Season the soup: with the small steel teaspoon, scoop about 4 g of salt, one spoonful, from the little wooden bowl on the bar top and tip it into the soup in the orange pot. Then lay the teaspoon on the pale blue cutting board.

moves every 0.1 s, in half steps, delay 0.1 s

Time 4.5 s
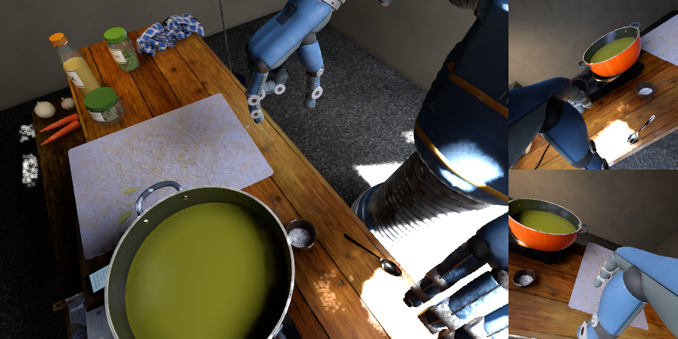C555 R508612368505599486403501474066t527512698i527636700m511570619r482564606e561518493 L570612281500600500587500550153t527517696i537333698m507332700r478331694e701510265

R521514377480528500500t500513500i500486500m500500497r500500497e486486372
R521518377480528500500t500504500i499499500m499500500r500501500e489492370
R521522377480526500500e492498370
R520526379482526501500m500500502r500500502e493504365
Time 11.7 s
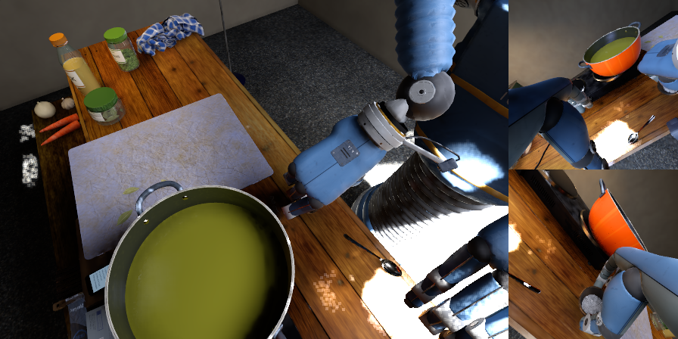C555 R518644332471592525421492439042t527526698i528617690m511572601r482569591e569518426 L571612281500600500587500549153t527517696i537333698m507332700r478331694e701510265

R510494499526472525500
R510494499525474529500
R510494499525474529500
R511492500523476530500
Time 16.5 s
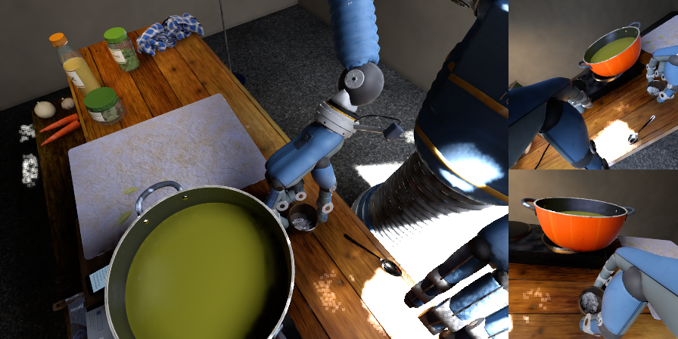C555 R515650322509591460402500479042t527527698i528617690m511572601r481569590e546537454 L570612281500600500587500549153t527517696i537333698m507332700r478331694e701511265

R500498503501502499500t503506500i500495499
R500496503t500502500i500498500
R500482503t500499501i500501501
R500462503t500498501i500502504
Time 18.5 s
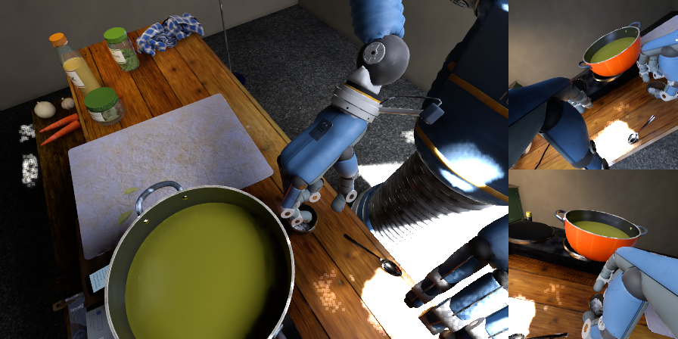C555 R526637317510595472409498459026t528536683i531605679m511570620r482565607e553527452 L571612281500600500587500549153t527517696i537333698m507332700r478331694e701510265

R577508468515458513500i501494500
R578518469514458514500t500506498
R576530472511460514500t500504499
R568542476510466513500i500499499e498520449
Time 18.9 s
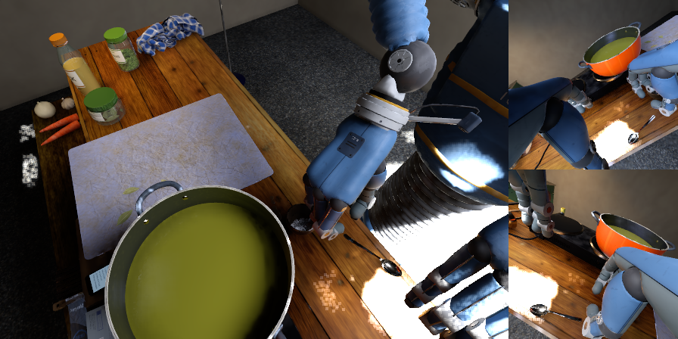C555 R539640312508598483422495438012t529547676i532599679m511570620r482565607e556525444 L571612281500600500587500549153t527517696i537333698m507332700r478331694e701510265

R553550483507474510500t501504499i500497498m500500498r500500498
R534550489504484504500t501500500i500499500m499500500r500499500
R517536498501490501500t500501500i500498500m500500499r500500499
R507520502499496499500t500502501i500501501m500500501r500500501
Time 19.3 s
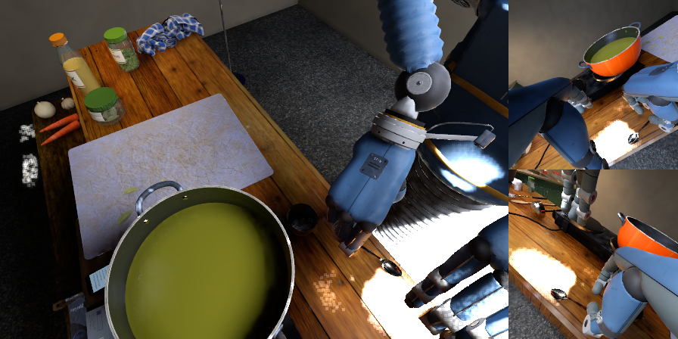C555 R546648310505599488430495428009t530549676i532598678m510570619r482564606e555528438 L571612281500600500587500549153t527517696i537333698m507332700r478331694e701510266

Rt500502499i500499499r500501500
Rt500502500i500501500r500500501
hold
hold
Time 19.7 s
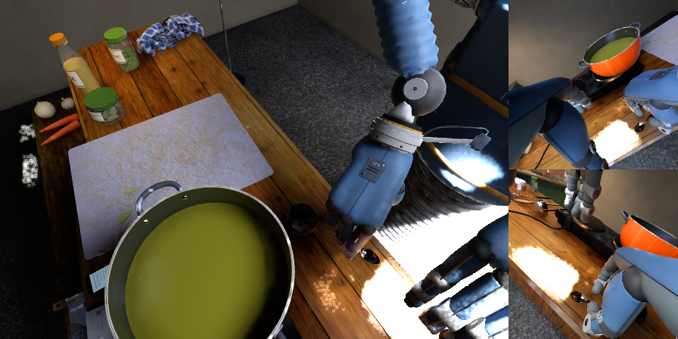C555 R546649310505599487431494428007t530551676i532598678m511570619r482565607e555529438 L571612281500600500587500549153t527517696i537333698m507332700r478331694e701510265

hold
R491494508503500503500
R481494515504502507500
R466498525507502510500
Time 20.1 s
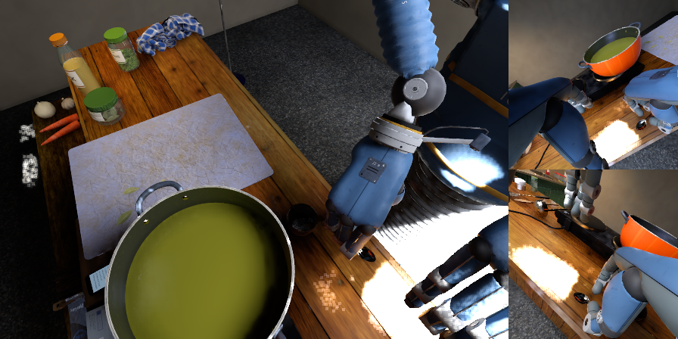C555 R545649310504599488431494428007t530551676i532599678m511570619r482564607e555528438 L571612281500600500587500549153t527517696i537333698m507332700r478331694e701510265

R457508530510502513500
R453526532510502513500
R460538527508502511500
R474542519
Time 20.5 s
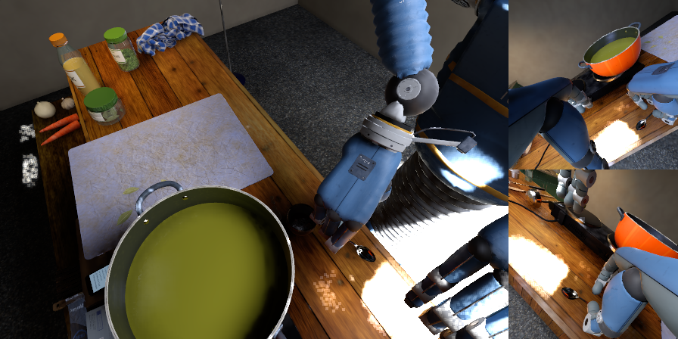C555 R537653315497600494430493428007t530552676i532599678m511570619r482564607e556528437 L571612281500600500587500549153t527517696i537333698m507332700r478331694e701510265

R486534511
R496518507
R500508506501500501500
hold
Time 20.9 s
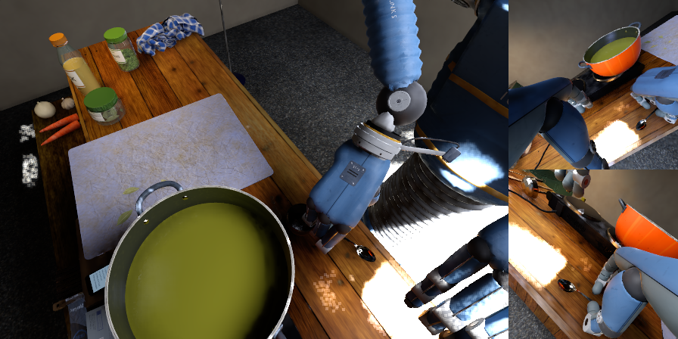C555 R535657316496600495430493429007t530552676i532599678m511570619r482564607e554530436 L571612281500600500587500549153t527517696i537333698m507332700r478331694e701510265

hold
hold
R500498503500500503500
R500500500503500509500
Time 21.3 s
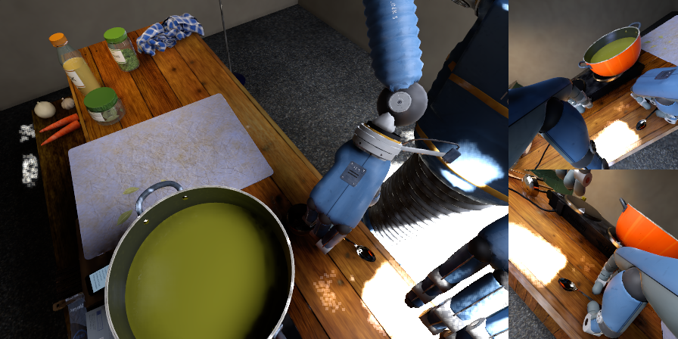C555 R535658316495600495430493429007t530552676i532599678m511570619r482564607e555530435 L571612281500600500587500549153t527517696i537333698m507332700r478331694e701510265

R501502499505502514500
R504506499505502514500
R504510502
R503512503
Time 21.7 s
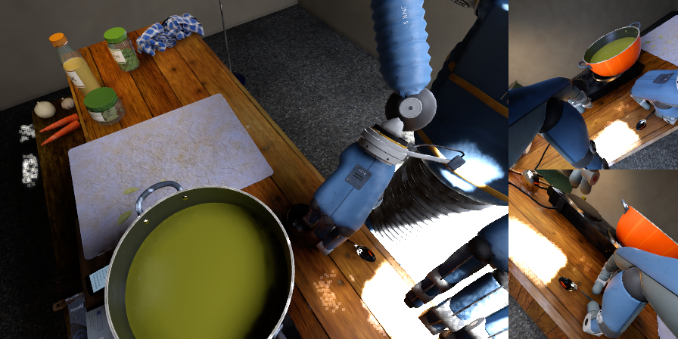C555 R535659315488599498430490429007t530552676i532599678m511570619r482564607e557530431 L571612281500600500587500549153t527517696i537333698m507332700r478331694e701510265

R501514504e489524491
R498496504e497508494
hold
Rt500499502
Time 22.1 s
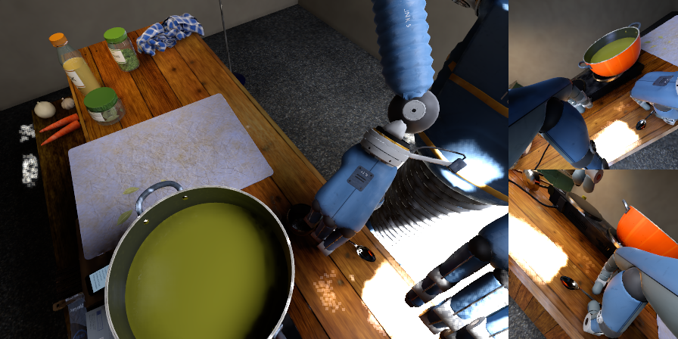C555 R534659316488599498430490429006t530552675i532599678m511570619r482564607e557530431 L571612281500600500587500549153t527517696i537333698m507332700r478331694e701510266

R503498503
Rt500499501
hold
R503498503t500505500i500495500
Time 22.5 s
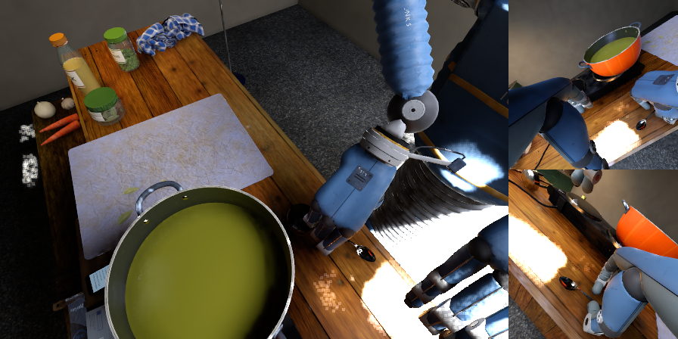C555 R535659316488599498430490429006t529552676i532599678m511570619r482564607e557529431 L571612281500600500587500549153t527517696i537333698m507332700r478331694e701510265

hold
Ri500495500
Rt500503500i501495500
Ri501495500
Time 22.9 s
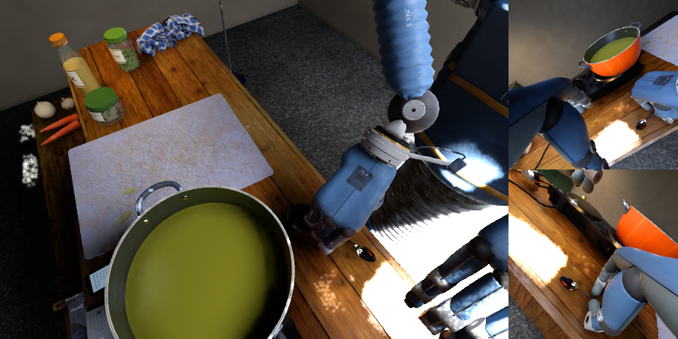C555 R535659316488599498430490429000t529557676i533593679m511570619r482564607e557530431 L571612281500600500587500549153t527517696i537333698m507332700r478331694e701510265

Rt500503500i501495500
Rt500504500i500495500
R501498504t500504500i500495500
R501500504t500504500
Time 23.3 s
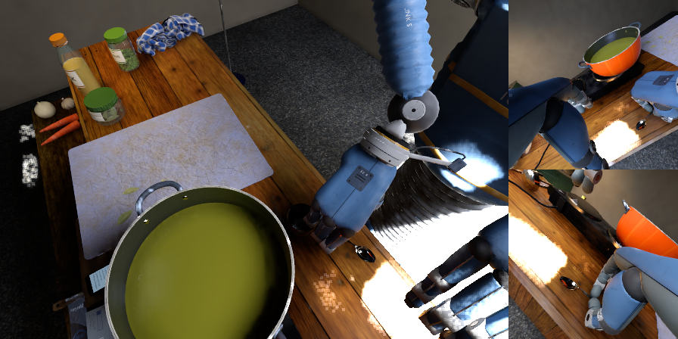C555 R535659315488599498430490429000t529561676i533587679m511570619r482564607e557529431 L571612281500600500587500549153t527517696i537333698m507332700r478331694e701510265

R501502504t500500499i500499499
Rt501502498i501497498m500500497r500500496
Rm500499495r500500495
Rm500499495r500500495
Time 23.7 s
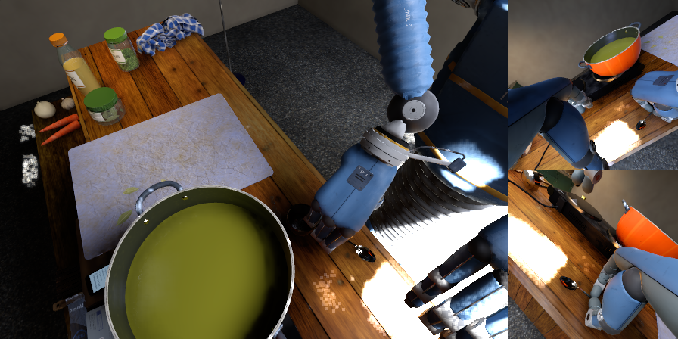C555 R535659316488599498430490429000t530561676i534586678m511570616r482565603e557530431 L571612281500600500587500549153t527517696i537333698m507332700r478331694e701510265

Rt500503499m500500495r500500495
Rm500500495r500500495
Rm500500495r500501495
Rm500500495r500501496
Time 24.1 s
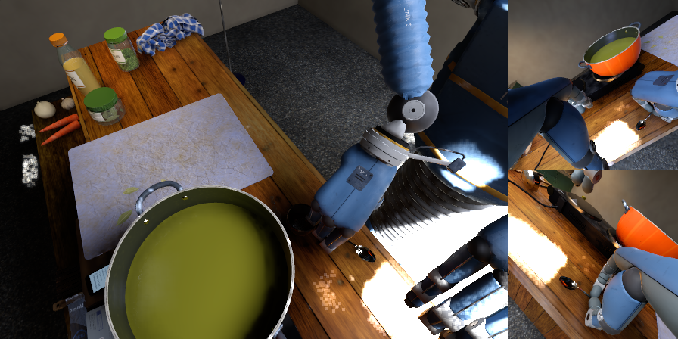C555 R535659316488599498430490429000t530561676i534586678m511569610r482565597e557530431 L571612281500600500587500549153t527517696i537333698m507332700r478331694e701510265

hold
R501498504m500501497r500502498
R501486504
R498472504m500501498r500502498
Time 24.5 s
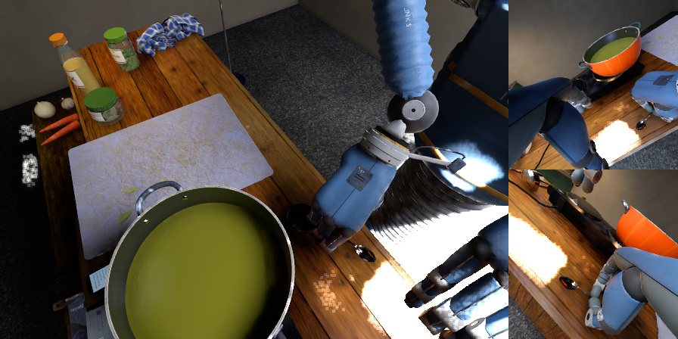C555 R535659316488599498430490429000t530561676i534586678m511570605r482567593e557529431 L571612281500600500587500549153t527517696i537333698m507332700r478331694e701510265

R496444507503500503500
R488420511504500504500
R476396521508504511500
R461386532512506516500i500498499e542444515
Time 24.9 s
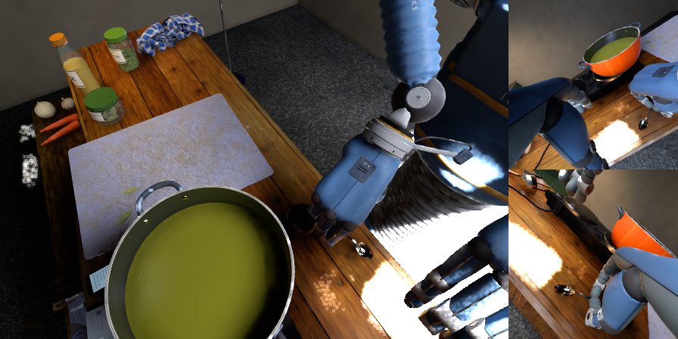C555 R533648317485599500430489429000t530562675i534585678m511571604r482568592e561522434 L571612281500600500587500549153t527517696i537333698m507332700r478331694e701510265

R444386543518508522500e545446509
R432394551522510526500e545454501
R421410556526512530500e546460484
R417426560528514535500e543470470
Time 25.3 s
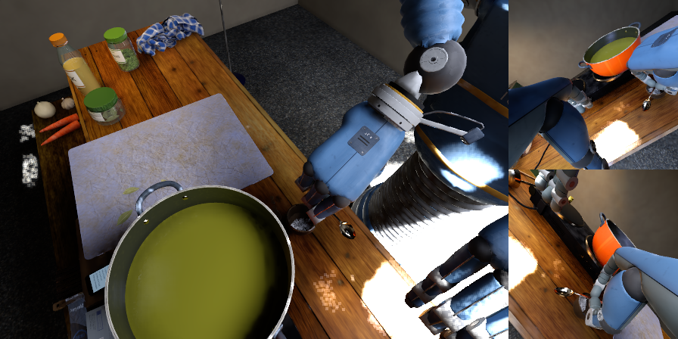C555 R521630325472595511428487431000t529562675i534585678m511571604r482568592e570512436 L571612281500600500587500549153t527517696i537333698m507332700r478331694e701510265

R420450558528514535500e536484457
R425474552526512533500e528498448
R444502540521510524500
R463520527515506519500
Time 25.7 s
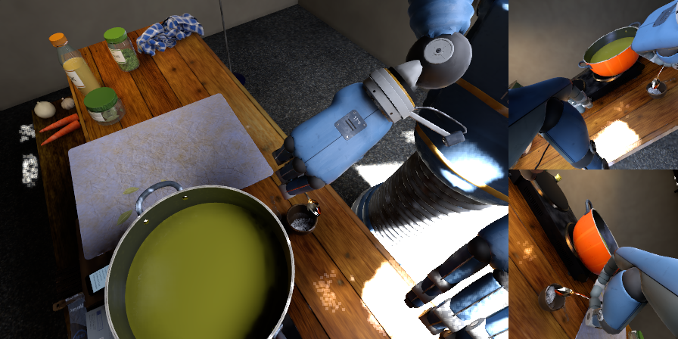C555 R508624334458587526426484434000t529562675i534585678m511571604r482568592e575509431 L571612281500600500587500550153t527517696i537333698m507332700r478331694e701510265

R483520517
hold
R500502506
R501498504
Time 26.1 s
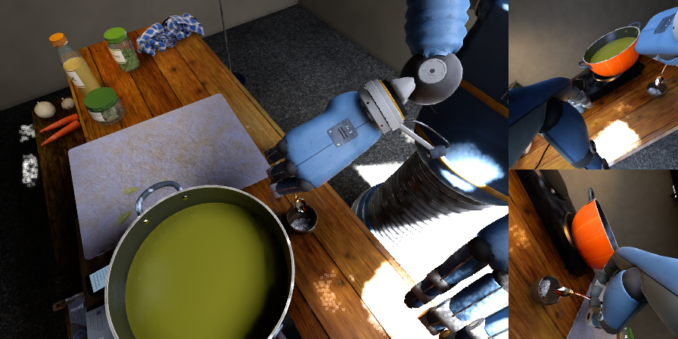C555 R506627336454584530426483435000t529562675i534585678m511571604r482568592e576510428 L571612281500600500587500549153t527517696i537333698m507332700r478331694e701510266

Rt500501500i500499500m500500502r500499502
Rm500500503r500499503
R501500504499502501500m500500504r500499504
R503506506497506503500i500498499r500499503
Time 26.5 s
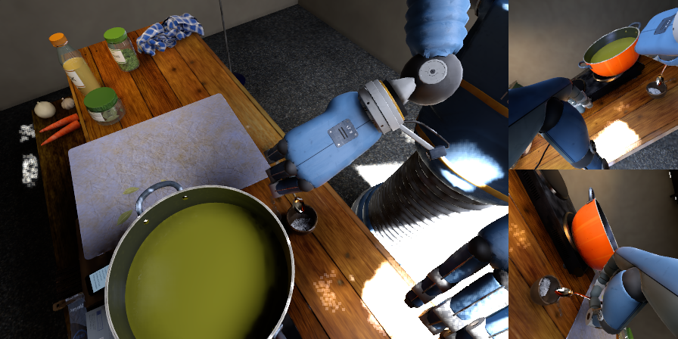C555 R505627336454584530426483435000t529562676i534586678m511571607r482567595e576510427 L571612281500600500587500549153t527517696i537333698m507332700r478331694e701510266

R505514509493508504500m500500502
R507522507490510507500
R507530507491508505500m500500501
R504538507496506504500
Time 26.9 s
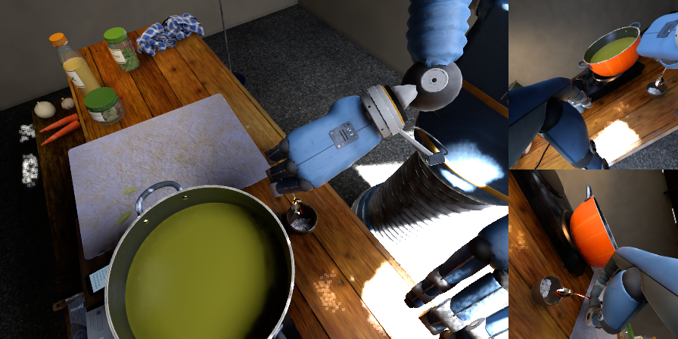C555 R506631336453584529423478440000t529562676i533585678m511570609r482566597e577511424 L571612281500600500587500549153t527517696i537333698m507332700r478331694e701510265

R503542506e479534473
R501544504497502500500t500502499i500497499m500500499r500500499e475534480
R500540506493500496500m500500498r500501498
R497532508485500490500m500500497
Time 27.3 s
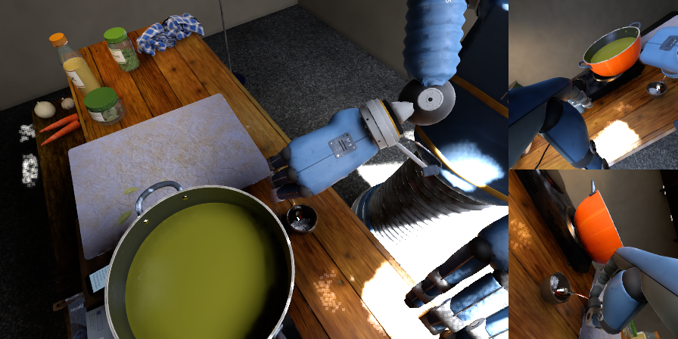C555 R506638337453584528423477441000t529562676i534585678m511570608r482567596e574515422 L570612281500600500587500549153t527517696i537333698m507332700r478331694e701510266

R496524510478500485500t501503499m500501497r500501498
R494520511472500482500r500500498
R494518508471500481500r500500498
R497518503471500481500t500502500r500500499
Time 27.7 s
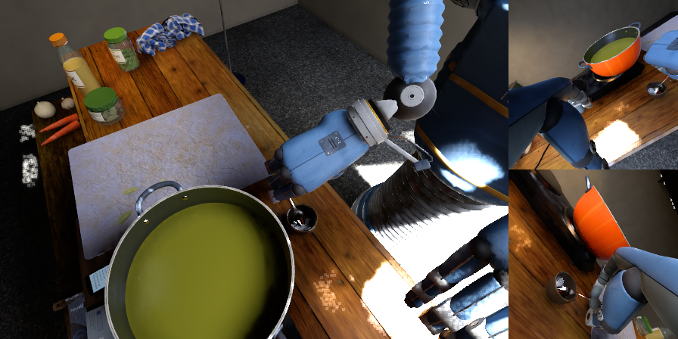C555 R506643337461591516420476444000t529562676i534585679m511571605r482567593e568517430 L571612281500600500587500549153t527517696i537333698m507332700r478331694e701510265

R500516500471500481500m500500501r500500501
R503512500471500481500t500502499
R500510503468500481500t500501499m500499502r500499502
R498508510468500481500m500499503r500499502
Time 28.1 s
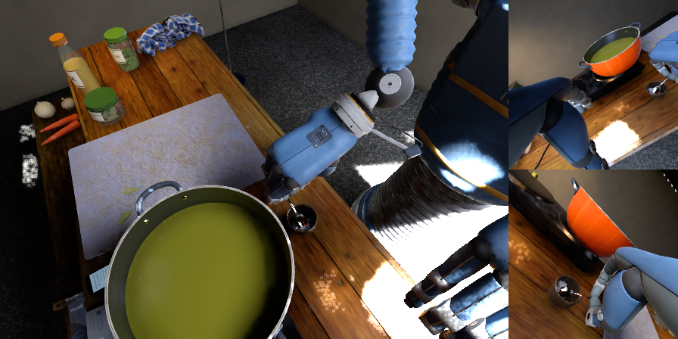C555 R506646335471596500418476449000t529562676i533585679m511571606r482567594e560520440 L571612281500600500587500549153t527517696i537333698m507332700r478331694e701510265

R495510513468500481500r500499502
R494508514469500480500t501502499m500500502r500500502
R494512514469500480500r500500501
R493512515471500481500t501503499m500500499r500500499
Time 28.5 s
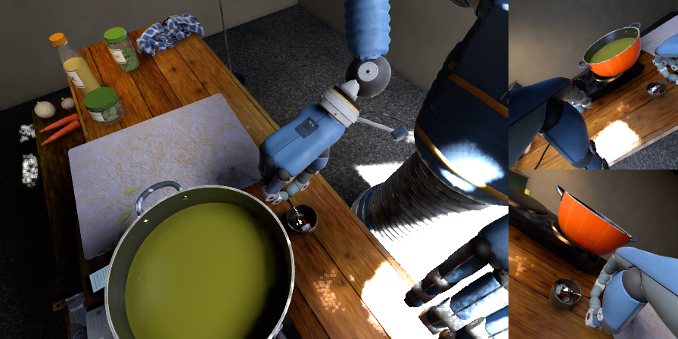C555 R506648336483597483415477453000t529562676i534585679m511570609r482566597e552527454 L570612281500600500587500549153t527517696i537333698m507332700r478331694e701510265

R493512515469500482500i501497498m500501498r500501498
R493512515469500482500m500501497r500501497
R494508517468500481500m500501497
R493504518471500481500t500503499r500501498
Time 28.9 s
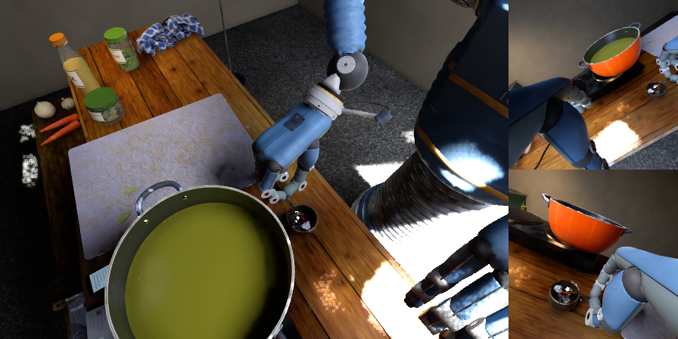C555 R505650337493594467413478457000t530562676i534585678m511571606r482567594e545537469 L570612281500600500587500549153t527517696i537333698m507332700r478331694e701510265

R494496517473500484500
R493486513479500487500
R497484508485500490500
R500484503
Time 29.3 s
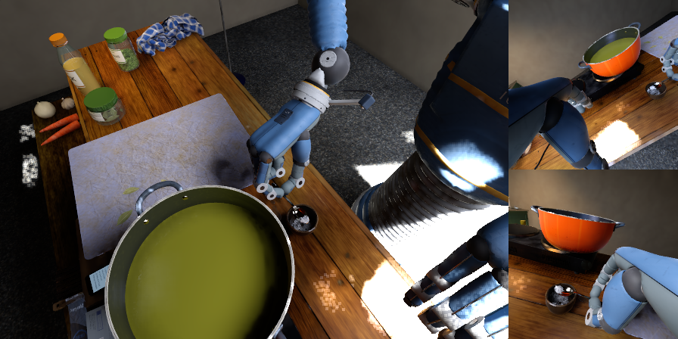C555 R504649339501589455411480459000t530562676i534585678m511572605r482568593e542545481 L570612281500600500587500549153t527517696i537333698m507332700r478331694e701510265

hold
hold
L503498500
hold
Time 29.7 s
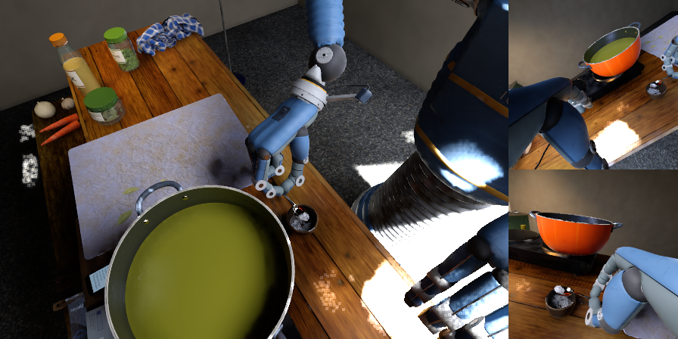C555 R504648338502589454411481460000t530562676i534585678m511572605r482568593e542546482 L570612281500600500587500549153t527517696i537333698m507332700r478331694e701510265

hold
hold
hold
R504498499
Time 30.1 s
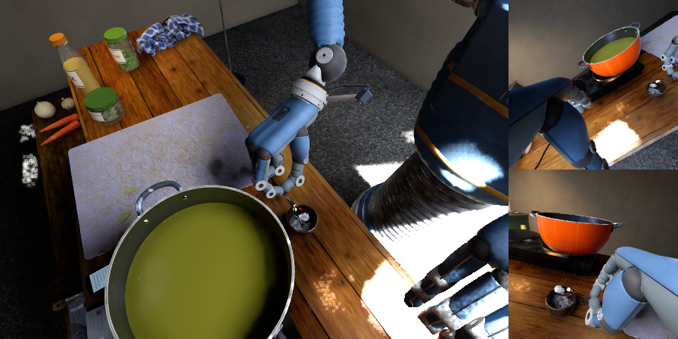C555 R504648338502589454411481460000t530562676i534585678m511572605r482568593e542546482 L570612281500600500587500549153t527517696i537333698m507332700r478331694e701510265

hold
hold
hold
hold
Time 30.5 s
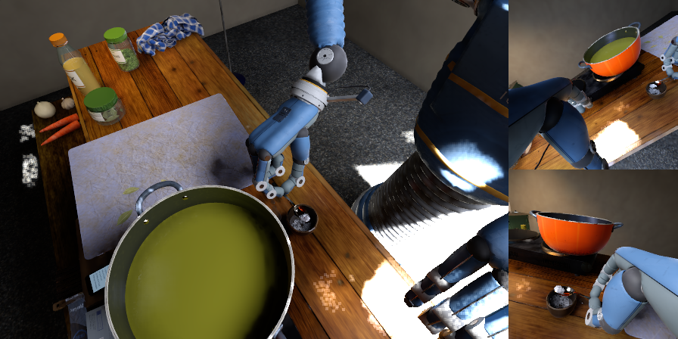C555 R505649338502589454411481460000t530562676i534585678m511572605r482568593e542546481 L570612281500600500587500549153t527517696i537333698m507332700r478331694e701510265

R503498503496500498500
R501498501492498494500
R503502500485498490500
R503502497479498484500
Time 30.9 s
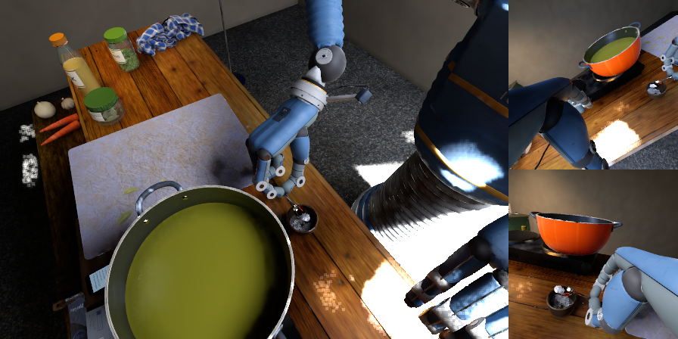C555 R505649338504587451410481460000t530562676i534585678m511572605r482568593e541548484 L571612281500600500587500549153t527517696i537333698m507332700r478331694e701510265

R504504499472498480500
R504506499468498475500
R506506497464498474500
R507506496462498475500e483638560
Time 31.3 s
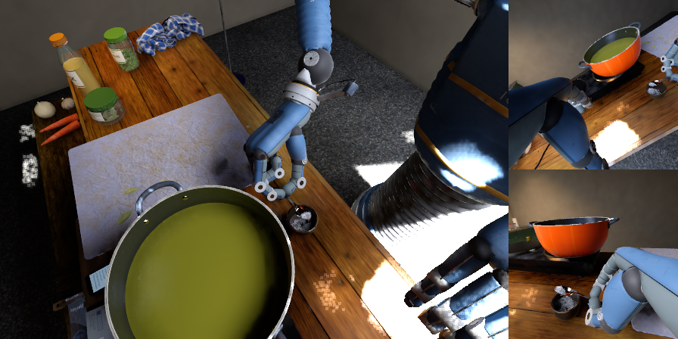C555 R506649336516577438409487461000t530562676i534585678m511572605r482568593e538561492 L570612281500600500587500549153t527517696i537333698m507332700r478331694e701510265

R507506496461500477500
R509504495461500477500
R510502493462500475500
R513500490464500477500
